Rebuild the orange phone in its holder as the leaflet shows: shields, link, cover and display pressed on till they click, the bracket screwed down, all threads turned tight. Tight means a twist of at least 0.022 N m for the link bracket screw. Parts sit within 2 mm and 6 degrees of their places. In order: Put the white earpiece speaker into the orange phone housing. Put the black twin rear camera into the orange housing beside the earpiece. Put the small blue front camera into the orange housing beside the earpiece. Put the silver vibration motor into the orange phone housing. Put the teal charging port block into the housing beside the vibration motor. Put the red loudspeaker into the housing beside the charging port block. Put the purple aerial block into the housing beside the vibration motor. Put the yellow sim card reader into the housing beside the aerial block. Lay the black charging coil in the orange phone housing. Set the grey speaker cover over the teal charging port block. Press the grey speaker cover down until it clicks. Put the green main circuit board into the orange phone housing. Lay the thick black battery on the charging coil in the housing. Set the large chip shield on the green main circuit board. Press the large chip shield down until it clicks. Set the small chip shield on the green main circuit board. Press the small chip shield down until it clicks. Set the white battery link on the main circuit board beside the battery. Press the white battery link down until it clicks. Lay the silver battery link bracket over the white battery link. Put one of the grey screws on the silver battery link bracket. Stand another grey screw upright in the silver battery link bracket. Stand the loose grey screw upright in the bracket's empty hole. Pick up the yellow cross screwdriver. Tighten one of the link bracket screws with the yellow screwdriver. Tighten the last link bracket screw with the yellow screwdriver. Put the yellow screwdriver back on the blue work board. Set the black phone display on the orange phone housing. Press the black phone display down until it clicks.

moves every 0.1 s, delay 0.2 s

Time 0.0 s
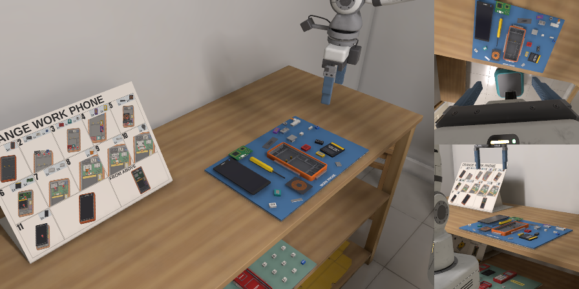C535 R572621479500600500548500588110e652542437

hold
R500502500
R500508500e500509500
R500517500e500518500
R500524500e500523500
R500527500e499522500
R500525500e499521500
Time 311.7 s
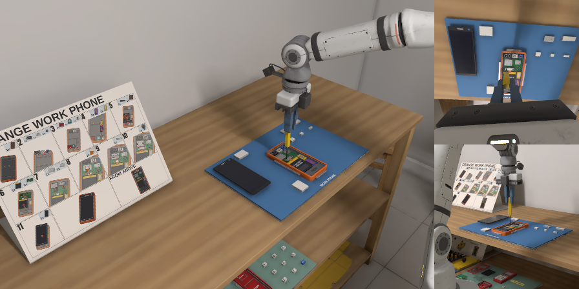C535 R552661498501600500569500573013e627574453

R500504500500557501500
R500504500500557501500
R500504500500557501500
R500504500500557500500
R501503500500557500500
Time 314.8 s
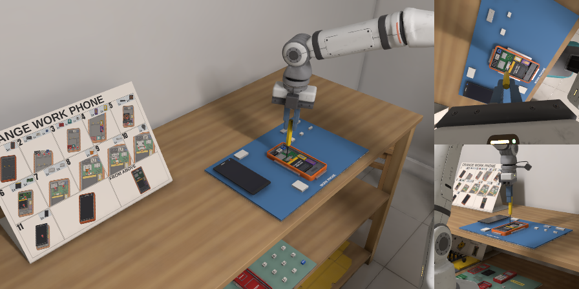C535 R552660498500600500598500480013e628573453

R500500500500444499500
R500500500500444500500
R500499500500444500500
R500499499500444500500
R499500499500444500500
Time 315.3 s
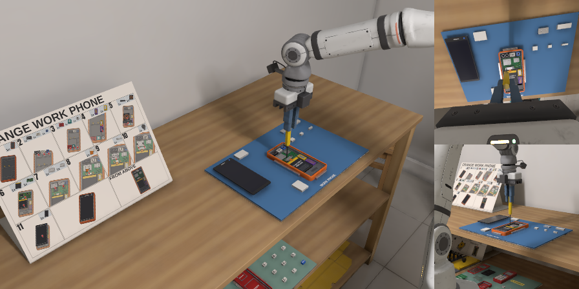C535 R552660498501600500559500581013e628574453

R500500499500444500500
R500500500500444500500
R500499500500444500500
R500500500500444500500
R501500499500444500500
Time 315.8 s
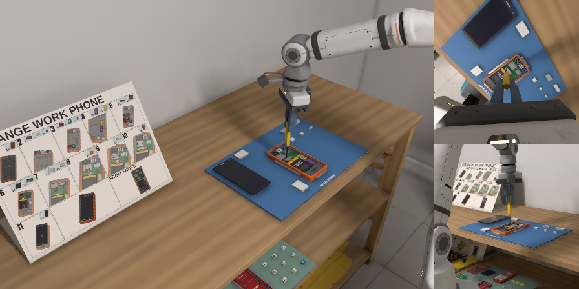C535 R552660498500600500460500592013e628574453

R501500499500444500500
R501499499500444500500
R500500500500444500500
R500500500500444500500
R501500500500444500500
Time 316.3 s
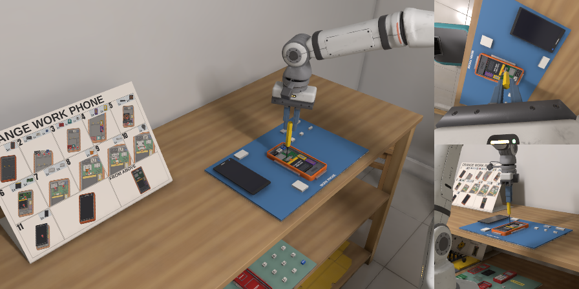C535 R552660498500600500401500512013e628573452

R501499500500444500500
R501500500500448500500
R500504500500467500500
R500507500
R500505500
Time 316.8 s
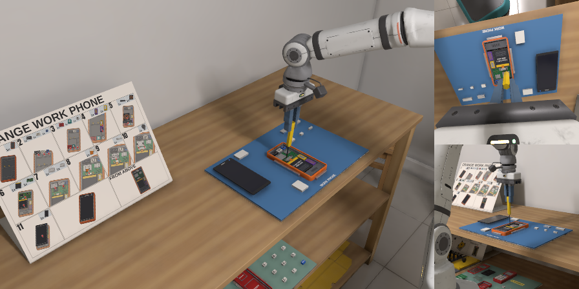C535 R552661498500600500429500430013e628573452

R500503500500504500500
R500503500500522500500
R500503500499543500500
R499503500499553500500
R499503500500555499500
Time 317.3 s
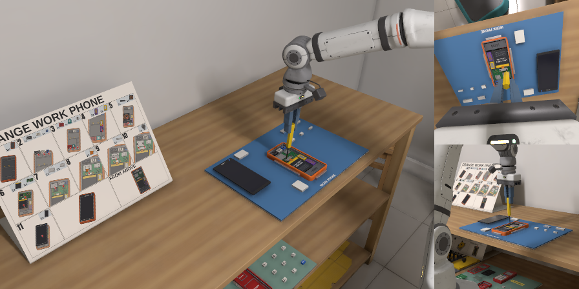C535 R552661498500600500411500454013e628573453

R499503499500555499500
R500503500500556500500
R500503500500556500500
R500503500500555500500
R500503500500555500500
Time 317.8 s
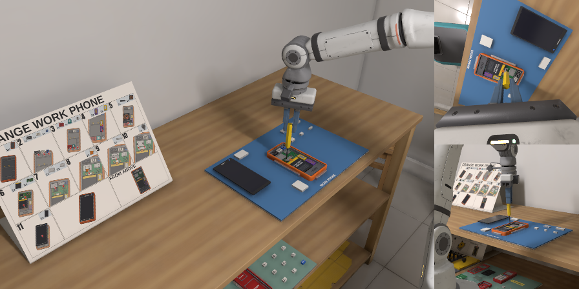C535 R552661498500600500414500550013e628574453

R500503501500556500500
R500503501500556500500
R500503501500556500500
R500503501500555500500
R500503501500555500500
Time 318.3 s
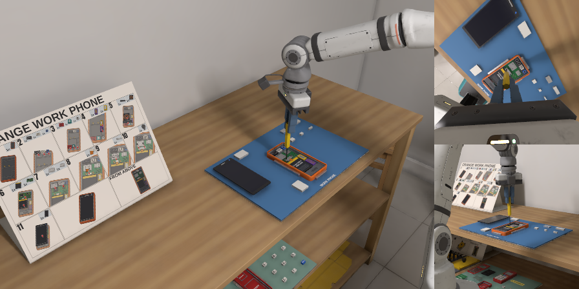C535 R552661498500600500497500600013e628574453

R500503500500556500500
R500503500500552500500
R500503500500533500500
R500503500499513500500
hold
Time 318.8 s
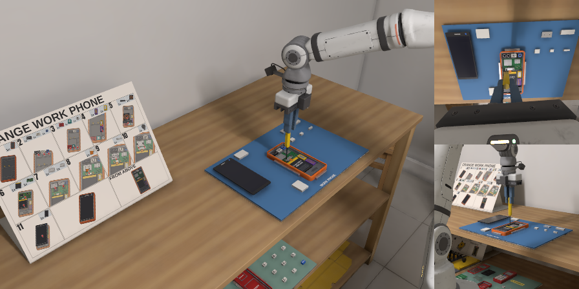C535 R552661498500600500572500569013e628574453

hold
R500502500500522500500
R501502500500543500500
R501502500500551500500
R501502500500551500500
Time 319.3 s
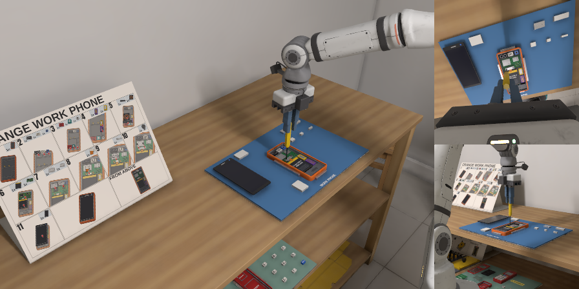C535 R552661498500600500592500540013e628574453

R501502500500552500500
R501502500500549500500
R500502500500532500500
hold
hold
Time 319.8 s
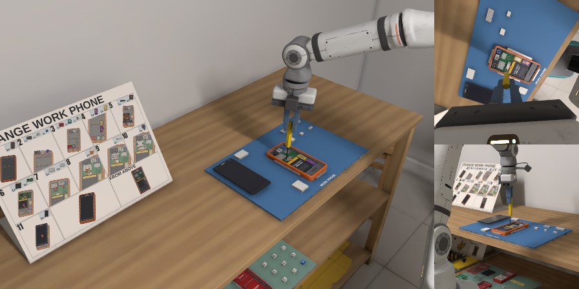C535 R552661498500600500592500461013e628574453

hold
R500502500500515500500
R500502500500528500500
R500502500500533500500
R500502500500532500500
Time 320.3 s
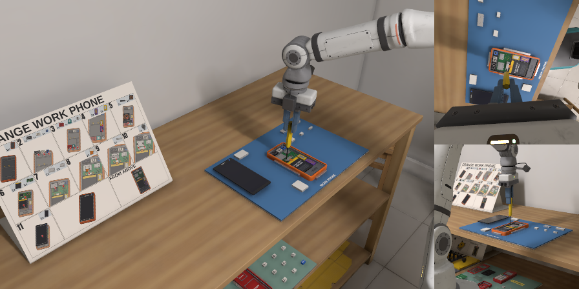C535 R552661498500600500585500447013e628574453

R500502500500521500500
hold
hold
hold
R500502500500515500500
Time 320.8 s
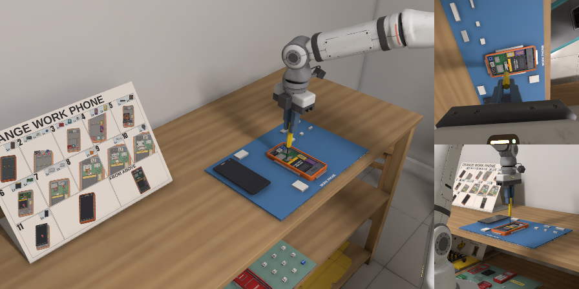C535 R552661498501600500562500421013e628574453

R501502500500528500500
R501502500500533500500
R500502500500532500500
R500502500500521500500
R500502500500509500500
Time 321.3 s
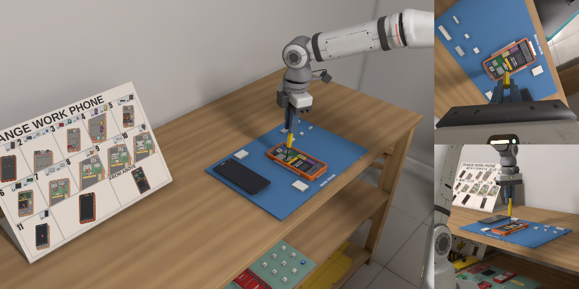C535 R552661498500600500524500403013e628574453

hold
hold
R500502500500515500500
R500502499500528500500
R500502499500533500500
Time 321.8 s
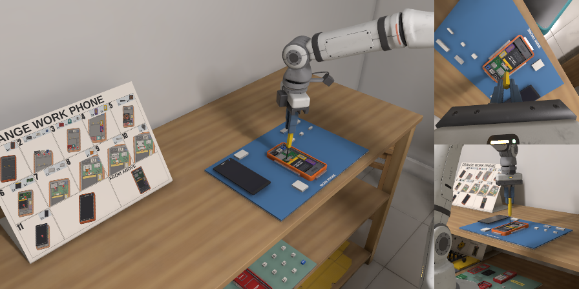C535 R552661498500600500510500400013e628574453

R500502500500530500500
R500502500499519500500
hold
R500503500500503500500
hold
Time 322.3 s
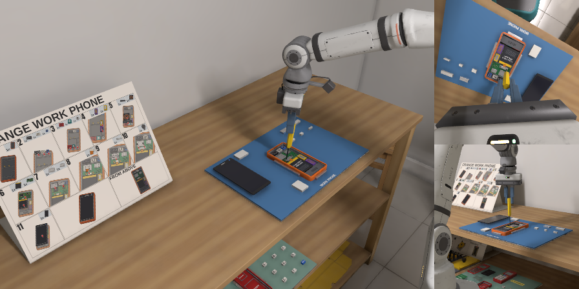C535 R552661498500600500472500404013e628574453

hold
R500500500
R500497500
R500492500
R500489500
R500491500500499500500
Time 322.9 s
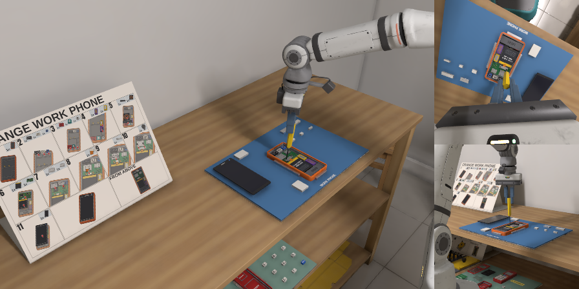C535 R552661498500600500470500405013e628573452

R500495500500496500500
R500498500500486500500
R501499500500476500500
R501500501500465499500
R501500501500456500500
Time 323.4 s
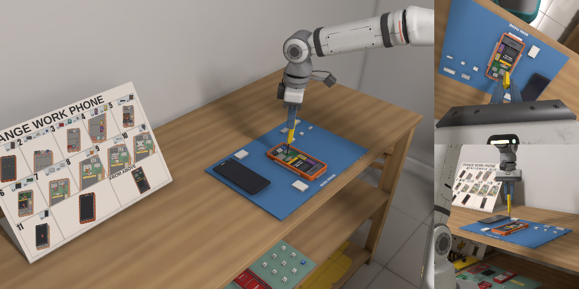C535 R552658498500600500484500401013e629573452

R501500501499452500500
R502499502499451500500
R502500502500451500500
R501500501500451500500
R501500501500451500500
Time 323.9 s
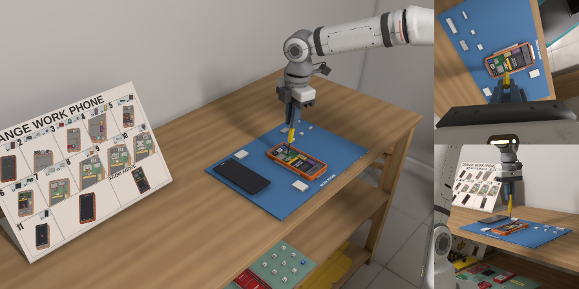C535 R553657499500600499562499422013e629573452

R501500501500451500500
R502500501500451500500
R502499501500450500500
R501500501500450500500
R501500501500451500500
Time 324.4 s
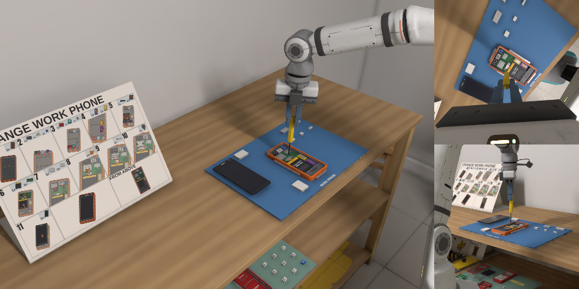C535 R554658499500600500600500492013e629573452

R502500501500451499500
R502499501500451499500
R501500501500451500500
R501500502500451500500
R501500501500451500500
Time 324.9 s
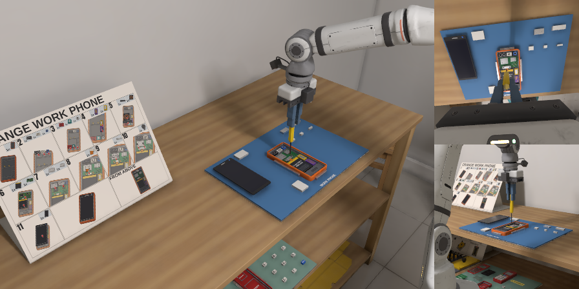C535 R554657500501600500560500580013e630573453

R501499501500450500500
R502499501500450500500
R502500501500451500500
R501500501500451500500
R501500501500451500500
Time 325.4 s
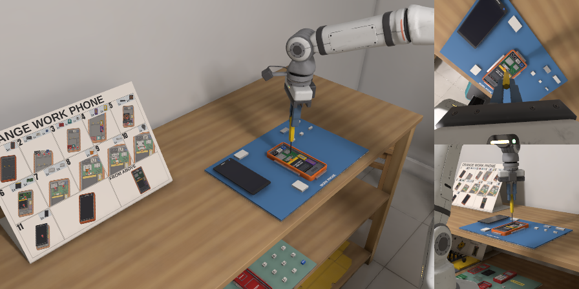C535 R555657500500600500473500596013e630573453

R502500501500451500500
R502500501500451500500
R501499502500450500500
R501499502500450500500
R501500501500451500500
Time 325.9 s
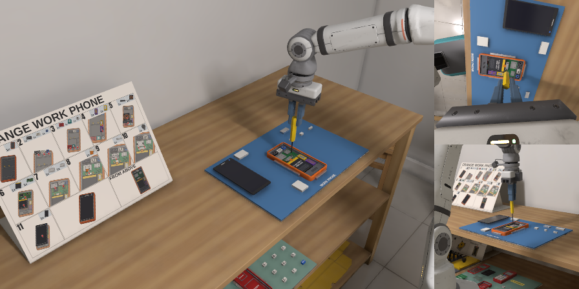C535 R556658501500600500407500537013e631573453

R502500501500452500500
R502500501500454500500
R501500501500458500500
R501502501500469500500
R501503500500481500500
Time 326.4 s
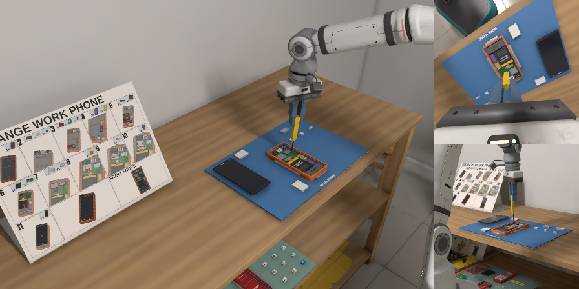C535 R556658502500600500409500459013e631572453

R500504500500492500500
R500503500500498500500
hold
R500500500500500500500
hold
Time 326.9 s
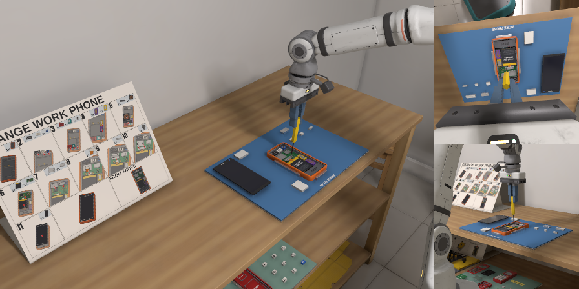C535 R557659502500600500427500432013e631573453

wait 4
R500502500
R500504500
R500505500
R501504500
R501503500
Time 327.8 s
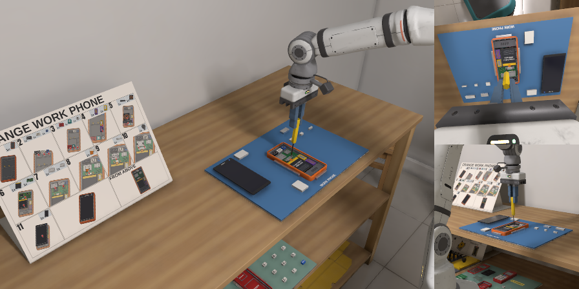C535 R556660502500600500427500432013e630573453

R500503500500504500500
R500504500500523499500
R500504499500544499500
R500504499500554500500
R500504500500556500500
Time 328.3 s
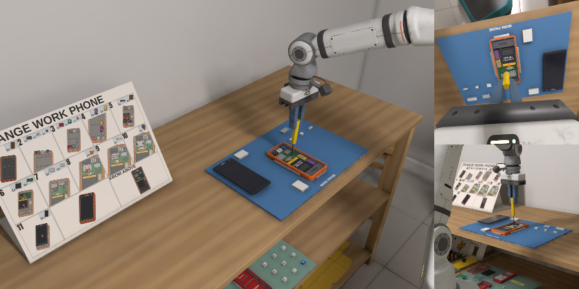C535 R556661502500600500418500443013e630573453

R500504500499557500500
R499504500499557500500
R499504500499557500500
R499504500499556499500
R500503500500556500500
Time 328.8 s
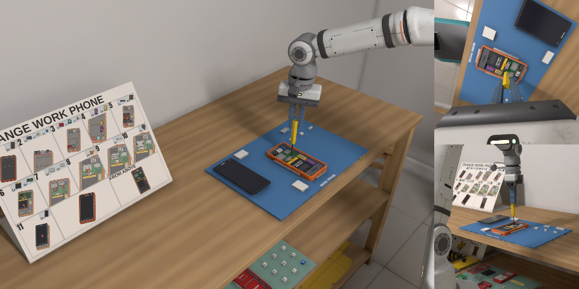C535 R556661502500600500408500540013e630573453

R500502500500557500500
R500502500500557500500
R500502501499556500500
R500502500500556500500
R500502500500557500500
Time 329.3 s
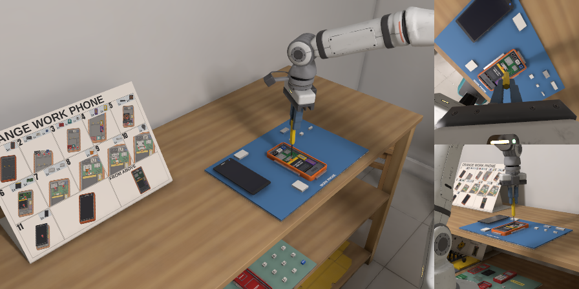C535 R556661502500600500498500600013e630573454

R500502500500557500500
R501502500499556500500
R501502500499556500500
R501502500500557500500
R501502500500557500500
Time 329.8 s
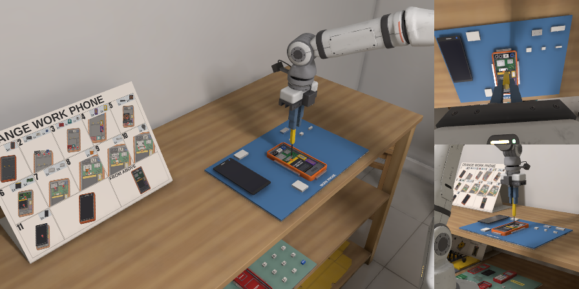C535 R556661502500600500585500553013e630573454

R501502500500556500500
R500502500500556500500
R500502499500557500500
R500502499500557500500
R501502499500556500500
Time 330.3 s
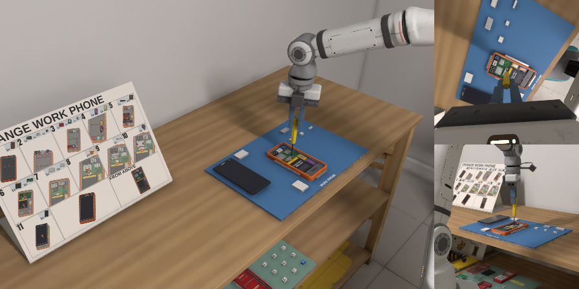C535 R557661502501600500593499463013e630573454

R500502499500556500500
R500502499500557500500
R500502499500557500500
R500502499500553501500
R500502500500533501500
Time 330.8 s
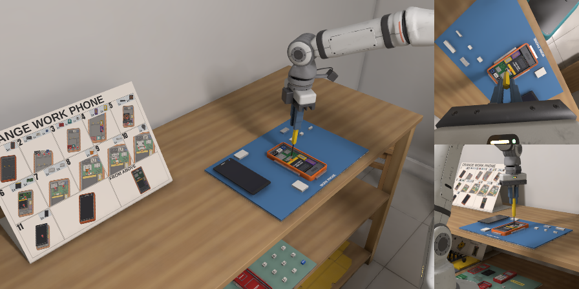C535 R557661502501600500514500401013e630573454

R500502500500512500500
hold
hold
R500499500
R500496500500496500500
